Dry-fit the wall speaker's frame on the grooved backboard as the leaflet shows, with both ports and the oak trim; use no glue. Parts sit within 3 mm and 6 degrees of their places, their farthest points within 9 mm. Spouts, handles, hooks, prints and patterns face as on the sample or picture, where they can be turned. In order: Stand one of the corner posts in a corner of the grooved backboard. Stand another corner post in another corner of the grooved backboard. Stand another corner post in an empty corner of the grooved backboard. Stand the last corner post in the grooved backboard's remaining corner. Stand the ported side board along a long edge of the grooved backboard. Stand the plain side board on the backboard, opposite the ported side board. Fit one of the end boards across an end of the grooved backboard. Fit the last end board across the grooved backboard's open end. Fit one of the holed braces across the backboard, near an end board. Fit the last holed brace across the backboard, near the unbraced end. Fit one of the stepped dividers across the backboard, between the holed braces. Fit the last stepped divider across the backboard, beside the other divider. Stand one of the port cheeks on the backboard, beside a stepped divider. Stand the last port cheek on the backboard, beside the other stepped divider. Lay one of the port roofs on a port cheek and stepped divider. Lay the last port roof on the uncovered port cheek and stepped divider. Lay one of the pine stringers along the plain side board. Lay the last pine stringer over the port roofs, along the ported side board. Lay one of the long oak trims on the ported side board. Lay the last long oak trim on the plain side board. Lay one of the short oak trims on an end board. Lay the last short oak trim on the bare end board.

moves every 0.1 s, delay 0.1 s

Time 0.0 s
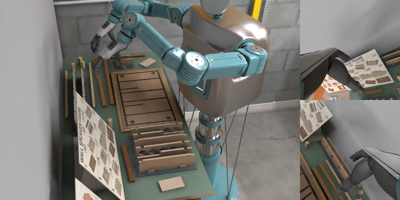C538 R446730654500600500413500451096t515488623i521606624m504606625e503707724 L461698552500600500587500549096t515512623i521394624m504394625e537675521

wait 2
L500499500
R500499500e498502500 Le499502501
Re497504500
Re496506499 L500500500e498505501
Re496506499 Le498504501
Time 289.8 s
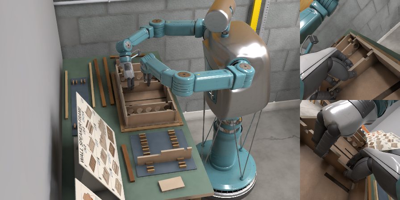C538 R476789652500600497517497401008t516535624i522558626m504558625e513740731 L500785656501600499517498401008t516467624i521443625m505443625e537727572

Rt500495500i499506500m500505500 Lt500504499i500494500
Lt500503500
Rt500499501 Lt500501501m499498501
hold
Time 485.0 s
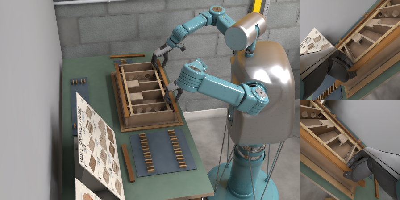C538 R517779689496600499402496483013t514532624i521560625m504561625e598726741 L531780610497600500598503518013t515467624i522439625m504439624e541705549

hold
Li498517493
Lt502473489
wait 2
R500502500 L500502500
R500500500500500500500t502517495i499489496m500494498 L500500500500500500500t502479492i500514495m501508497
Rt501506499i500496499m500498500 Lt501493498i500505499m500503499
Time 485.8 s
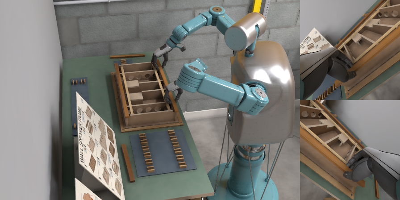C538 R517779689497600499402497483013t514532624i521560625m504561625e598726741 L531780611497600500598503517013t514467624i520439625m504439624e541705550

Rt500499500i500501500m500501500 Lt500501500i500499500m500499500
Ri500501500 Lt500501500
Rt500499500i500502500m500502500 Lt500501500i500498500m500498500
Rt500498500i500502500m500502500 Lt500502500i500498500m500498500
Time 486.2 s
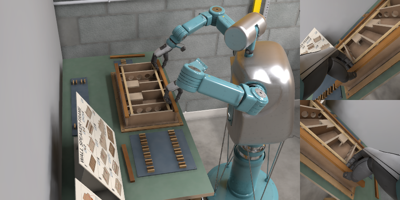C538 R517779689497600499402496483018t514530625i521562625m504562625e598726741 L531780611497600500598503518017t514470624i521437625m504437625e541705550

Rt500497500i500504500m500504500 Lt500502500i500497500m500497500
Ri500502500 Lm500499500
Ri500502500 Li500499500
Rt501499500
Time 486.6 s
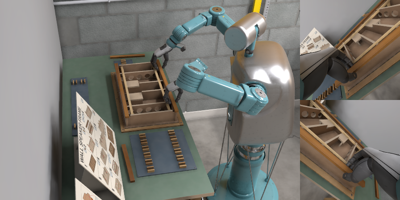C538 R517779689497600499402496483025t515527625i521566625m504566625e598726741 L531780611497600500598503518022t514471624i521435625m504435625e541705550

Ri500501500
Lt500501500m500499500
Ri500501500
Lt501501500
Li500499500
hold
Lt500501501m500499501
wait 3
R500491500 L500491500
R502482501500499500500t500498500i500502500m500502500 L499481498
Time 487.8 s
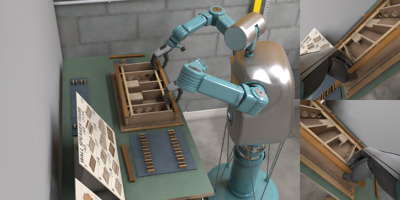C538 R517779689497600499402496483025t515527625i521567625m504566625e598726741 L531779611497600500598503517025t515473625i521434625m504433626e541704549

R512475506500494500500 L493473487
R524475512501488499500m500502500 L485474474
R532477515501483499500 L477483462e511495453
R535480517501481499500 L473494455500499499500e512502449
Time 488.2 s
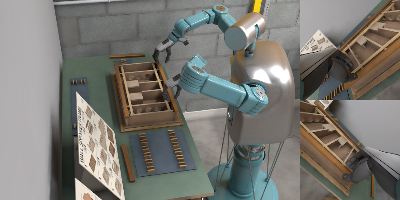C538 R521771692497600499403497475029t515525625i521569625m504568625e604725743 L527770606497600500598503518025t515473625i521434625m504433626e543701541

R536481518500481499500 L471499451
R536482518500481498500 L470500451
R535482517501481498500 L470500451500499500500
R533483516501482498500 L471500451e521511459
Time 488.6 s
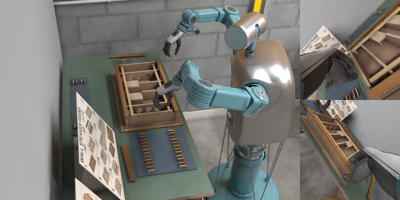C538 R538761700498600499415498447029t515525625i521569625m504569625e622729746 L514769584498600500598502518025t515473625i521434625m504433626e551706515

R527486513501486499500 L471500451499499500500
R519491509500491499500 L470499452499499500500
R509496505500495499500 L470501451
L471501451500499500500
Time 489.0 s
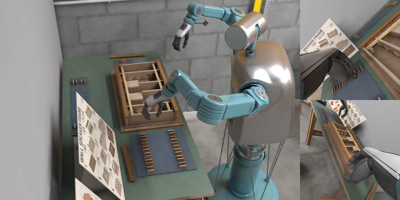C538 R547757704499600500425499434029t515525625i521569625m504569625e627731747 L504768566499600500598501520025t515473625i521434625m504433626e557710504

L471500451500499500500e517511480
R500500500 L471500452500499500500e514508485
L471501452
L471505452500499500500
